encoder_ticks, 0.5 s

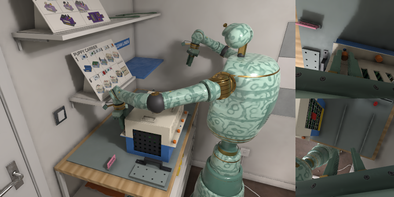R joints 90 44 -61 108 -133 129 148, 444 -182 1277, 16 19 -97, 77 -64 0, 31. L joints 80 61 -86 69 124 -107 63, 472 482 1053, -12 -4 -99, 36 -93 -1, 16. Torso joints 459. Base. Camera -286 1127 1728, 59 -67 -45, -76 -65 -1
3077,2553,1358,3281,539,3518,3726,31,2963,2738,1067,2829,3456,835,2760,16,459,0,0,2048

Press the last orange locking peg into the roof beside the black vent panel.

3078,2553,1358,3281,539,3518,3726,31,2945,2739,1056,2830,3438,876,2740,0,459,0,0,2048
